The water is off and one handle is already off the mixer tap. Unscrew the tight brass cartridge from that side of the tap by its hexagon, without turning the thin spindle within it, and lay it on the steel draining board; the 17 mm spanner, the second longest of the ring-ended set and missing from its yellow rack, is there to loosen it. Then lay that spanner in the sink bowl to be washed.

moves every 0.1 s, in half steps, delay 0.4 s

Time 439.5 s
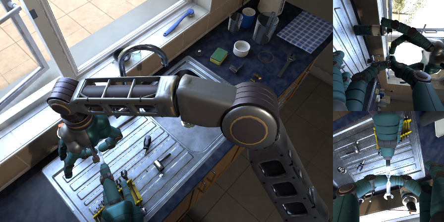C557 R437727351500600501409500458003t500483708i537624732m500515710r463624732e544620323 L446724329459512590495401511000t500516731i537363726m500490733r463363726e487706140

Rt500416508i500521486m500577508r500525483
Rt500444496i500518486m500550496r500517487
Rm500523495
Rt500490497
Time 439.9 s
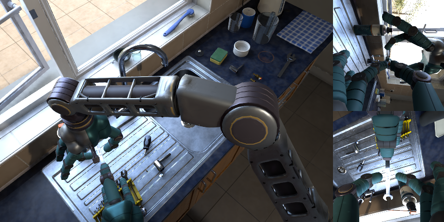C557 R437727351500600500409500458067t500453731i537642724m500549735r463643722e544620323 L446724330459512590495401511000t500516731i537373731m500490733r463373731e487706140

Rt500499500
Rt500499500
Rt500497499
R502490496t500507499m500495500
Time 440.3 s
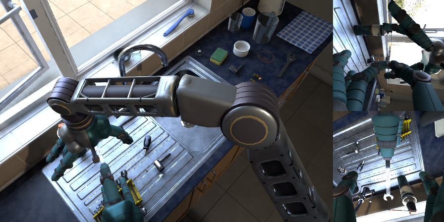C557 R437727351500600500409500458202t500384733i537663708m500615735r463664707e544620323 L446724330459512590495401511000t500516731i537375732m500490733r463375733e487706140

R502476496t500511499m500490499
R508460502m500489499 Lt500482492m500523490r500501500
R519446512t500508499m500490499
R535444529t500506500m500489500
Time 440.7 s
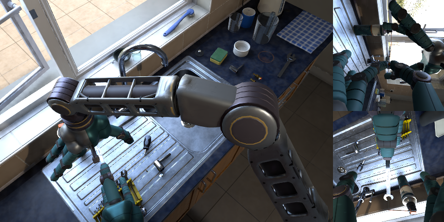C557 R437727351500600500409500458202t500382733i537664707m500616735r463664707e544620323 L446724330459512590495401511000t500516731i537375732m500490733r463375733e487706140

R552450544t500506500m500488500
R569464555498504499500t500506500m500488500 L505496503499500502500
R583476557498510499500t500507500m500488500 L513496511493502505500
R590484552500516500500t500507499m500488500 L523494525487504509500
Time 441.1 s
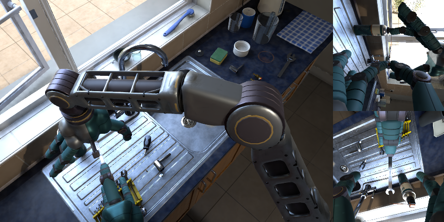C557 R440717354500600501409500458175t500396732i537664707m500600734r463664707e548618323 L446724329459512590495401511000t500516731i537375732m500490733r463376733e487706140

R597490547501520498500t500508499m500488500 L533490537479506514500
R599494543499522497500t500508499m500488500 L542492546471506517500
R599496543499524497500t500509500m500488500 L546492552468506520500
R600496546501524498500t500509500m500488500 L549492554465508521500
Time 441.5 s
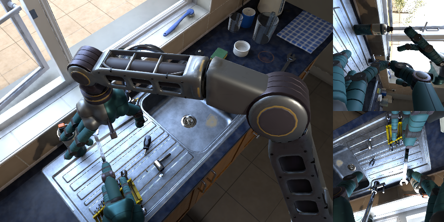C557 R453712365499600500407499463155t500403732i537664707m500587734r463664707e557614324 L447724331460514590498401515000t500515731i537375732m500490733r463376733e487704141

R599496543499522497500t500510500m500488500 L547490553465508521500
R600496541499522497500t500510500m500488500 L546486552466508519500e561354607
R598496540499524497500t500510500m500488500 L547490553464506518500e562380607
R597496542499524497500t500510500m500488500 L549490554463506520500e566400609
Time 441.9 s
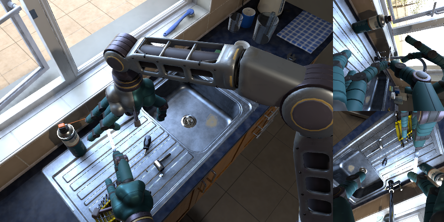C557 R477712376499600501402499481128t500414732i537664707m500570734r463664707e575606323 L457725344462528588515408536000t500515731i537375732m500490733r463376733e490671160

R597496542499522497500t500510500m500488500 L551492555465508521500e567414607
R601496544500522496500t500510500m500488500 L551492555466508519500e563434606
R599494543502524496500t500512500m500488500 L551490555466506519500e567444607
R598498540501524498500t500512500m500488500 L551492555465506521500e572452610
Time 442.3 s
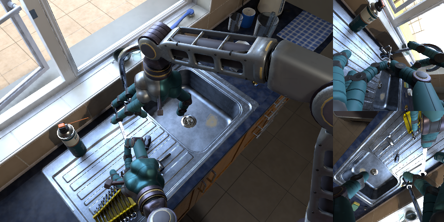C557 R497712386498600500400498499102t500425732i537664707m500555734r463664707e587602320 L467724356462543582530422555000t500515731i537375732m500490733r463376733e501647180

R600496541501522498500t500512500m500488500 L552490557467508521500
R599496543499522497500t500512500m500490500 L552492557467508521500
R599496543499524497500t500512500m500495500 L550494556468506520500
R597498542499524497500t500512500m500496500 L550496556468506520500
